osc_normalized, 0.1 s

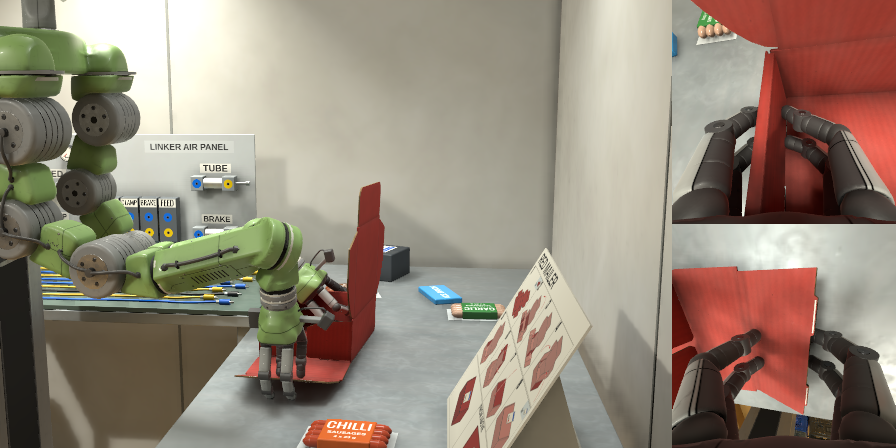R 518 -241 27, 3 22 -98, -13 -97 -22, 50, tips 18 -33 147, 18 33 146, -18 33 147, -18 -33 146. L 603 138 25, 74 -3 -67, -13 -99 -10, 4, tips 19 3 143, 18 -17 145, -18 -13 142, -18 8 139. Base. Camera 702 -1568 531, -7 98 -17, 100 7 -1

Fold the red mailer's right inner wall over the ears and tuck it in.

[0.013, 0.095, -0.003, 0.016, -0.007, 0.002, 0.21, 0.000, 0.000, 0.000, 0.000, 0.000, 0.000, 0.000, 0.000, 0.000, 0.000, 0.000, 0.000, 0.000, 0.000, 0.000, 0.000, 0.000, 0.000, 1.00, 0.000, 0.000, 0.000, 0.000, 0.000, 0.000, 0.000, 0.000, 0.000, 0.000, 0.000, 0.000, 0.000, 0.000, 0.000]
